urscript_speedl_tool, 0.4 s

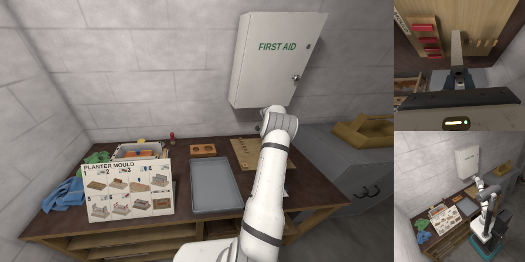R 539 552 707, 55 83 9, -16 0 99, 19. Base. Head -5 36. Camera 704, 0 59 81, 100 0 0

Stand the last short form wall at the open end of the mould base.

speedl(in_tool([0.142, 0.008, -0.189, -0.25, -0.01, -0.37]), a=5)
rq_move(255)
set_base([0.000, 0.000, 0.000])
set_head([0.00, 0.00])
